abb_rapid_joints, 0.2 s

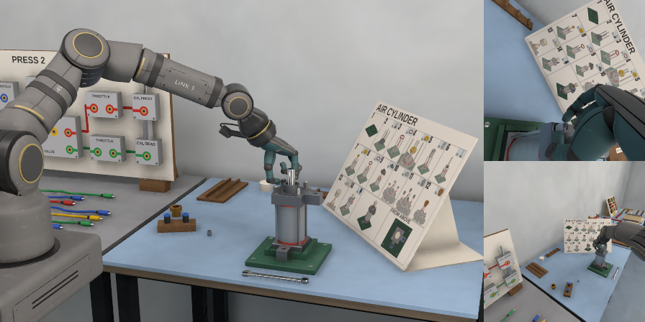R joints -1 53 -52 83 50 29 -26, 524 -336 950, -12 -12 -99, 77 -64 -2, 9, tips 15 24 91, 14 55 93, 6 36 55. Torso joints 582. Base. Camera -849 -770 1414, 90 35 -27, 35 -94 -2
MoveAbsJ [-1.4,52.7,-51.9,83.0,50.1,28.9,-26.2], vmax, fine, tool0;
g_MoveTo 8.6;
Set_thumb [15.1,24.2,90.7];
Set_index [14.3,54.7,92.7];
Set_middle [5.7,36.2,55.4];
Set_torso [581.9];
Set_base [0.0,0.0,0.0];

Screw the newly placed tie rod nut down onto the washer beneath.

MoveAbsJ [20.7,43.7,-27.3,82.2,59.1,31.4,-75.3], vmax, fine, tool0;
g_MoveTo 7.3;
Set_thumb [15.3,25.3,90.6];
Set_index [14.6,54.5,92.0];
Set_middle [5.7,36.2,60.5];
Set_base [0.1,0.2,0.0];
